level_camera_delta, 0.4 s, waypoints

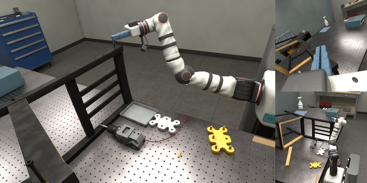R -128 251 806, -94 13 -31, -29 14 95, 3. Camera 627, -5 56 82, 100 10 0

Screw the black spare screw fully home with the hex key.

R498503494508566492497
